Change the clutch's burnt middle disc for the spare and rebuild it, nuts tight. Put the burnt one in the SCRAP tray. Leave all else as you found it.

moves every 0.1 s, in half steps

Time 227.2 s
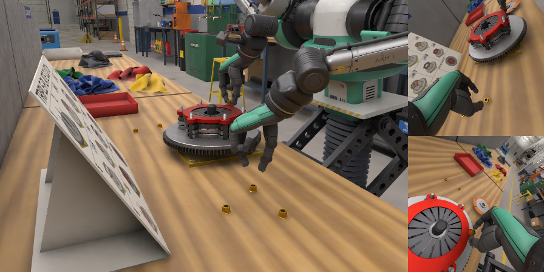C519 R520551493500600500447500585010t515530624i516564626m506544574r490540566l478539560e517464543 L528565414501600500580500440011t515471625i515434625m506457574r490460566l478461559e626497390

Rt500505500i500493500
R500500500500496500500i500494500
R500500500500494500500t500504500i500495500
R502498499499486498500t500504500i500499499
R502498499499472498500t500501500i500497499
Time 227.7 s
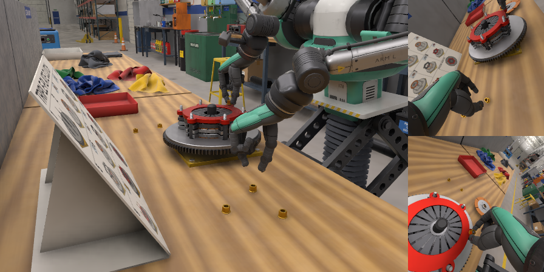C519 R520550492500600500440500580003t515535625i515561626m506544574r490540566l478539560e517464544 L528565414501600500580500440011t515471625i515434625m506457574r490460566l478461559e626497390

R500500500500438500500t500504498i501491497m500500499l500500499e504482523
R501500502498408501500t500509497i502485496m500500497r500500497l501500497
R501498502498396501500t501513495i503483494
R500498500498394501500m500500497r500500497e495482578
R500498500498394501500m500500497r500500497l501500498
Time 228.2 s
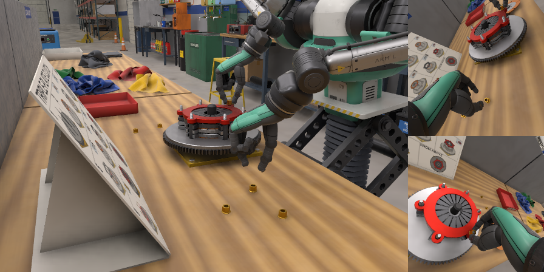C519 R520551493500600500400500507001t515535624i516558626m506544571r490540563l479539557e517460556 L527565414500600500580500440011t515471625i515434625m506457574r490460566l478461559e626497390

R500498500498396501500m500500497l501500498e498498599
R500498500498400501500m500500497r500500497l500500498
R500496500497404499500m500500497r500500497l500500498e504516607
R499496498497410499500
R501496497497414499500m500500497r500501497l500501498e501544589
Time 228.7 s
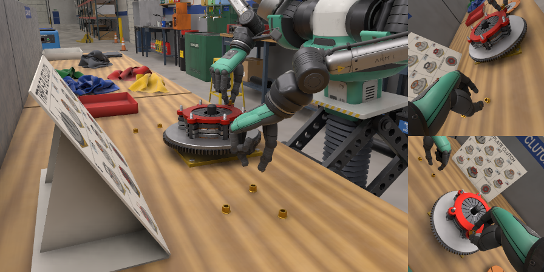C519 R520551492500600501431501427002t515535624i516558626m506544567r491540559l479539554e517463582 L527565414500600500580500440011t515471625i515434625m506457574r490460566l478461559e626497390

R501498497497420499500e494566584
R500498500497426499500m500500497l500501498e496568566
R500498500498428501500r499501499
R500498500498430501500e501526522
R500496500498430501500e494540517
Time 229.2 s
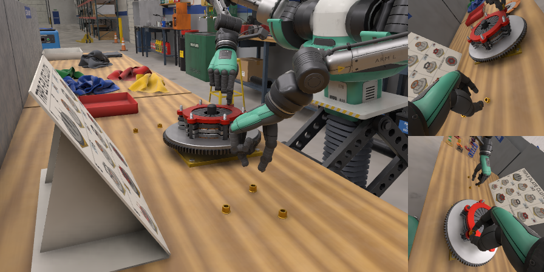C519 R520551492500600501492501400002t515535624i516558625m506544564r490542557l479541551e516475596 L528565414500600500580500440011t515471625i515434625m506457574r490460566l478461559e626497390

R500498500498428501500t502514496i502486495m500501499r500501499l500501499
R498498501500424500500
R500498500500418500500
R502498499500412500500
R502498499499406498500e472530445
